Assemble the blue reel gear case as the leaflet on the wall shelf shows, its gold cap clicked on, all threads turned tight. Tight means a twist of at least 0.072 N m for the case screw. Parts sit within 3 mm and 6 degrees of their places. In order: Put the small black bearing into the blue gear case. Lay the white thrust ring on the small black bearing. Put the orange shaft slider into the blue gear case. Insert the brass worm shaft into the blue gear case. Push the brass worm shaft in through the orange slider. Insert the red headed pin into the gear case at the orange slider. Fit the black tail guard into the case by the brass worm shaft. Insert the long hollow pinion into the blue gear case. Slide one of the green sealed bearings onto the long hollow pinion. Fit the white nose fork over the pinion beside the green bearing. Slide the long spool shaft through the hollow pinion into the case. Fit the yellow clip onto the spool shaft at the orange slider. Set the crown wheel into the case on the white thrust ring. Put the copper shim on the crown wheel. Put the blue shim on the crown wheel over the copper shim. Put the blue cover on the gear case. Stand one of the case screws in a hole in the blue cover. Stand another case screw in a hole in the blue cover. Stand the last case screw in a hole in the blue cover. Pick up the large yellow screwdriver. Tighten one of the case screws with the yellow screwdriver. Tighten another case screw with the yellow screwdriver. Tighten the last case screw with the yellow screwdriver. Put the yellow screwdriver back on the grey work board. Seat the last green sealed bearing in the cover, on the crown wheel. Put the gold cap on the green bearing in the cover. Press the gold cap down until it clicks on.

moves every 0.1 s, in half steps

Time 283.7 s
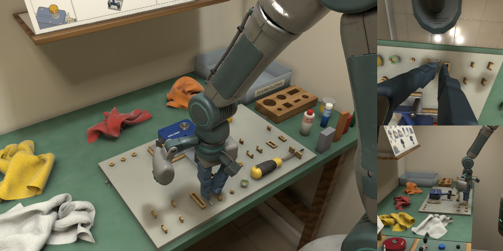C537 R510663392500600500407500463008e547520353

R503496499500502500500
hold
hold
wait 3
R504500501
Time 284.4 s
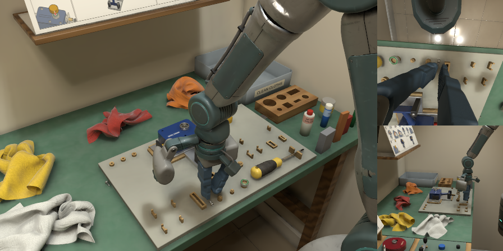C537 R510662392500600500407500463008e548520352

hold
hold
hold
R504500495
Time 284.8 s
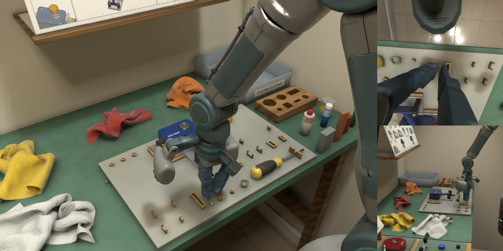C537 R511663392500600500407500463008e548520353

R510502491500498500500
R517506485
R523508479500498500500
R520512482502498501500
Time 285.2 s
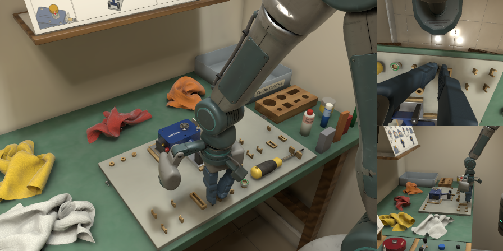C537 R514664389500600500408500462008e548519352

R516514487
R508512492500498500500
R503506497
hold
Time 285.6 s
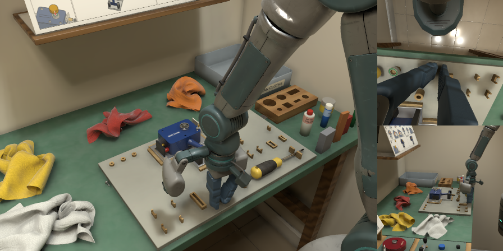C537 R515667388500600500408500461008e548520353

hold
hold
R501500498
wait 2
R503500499
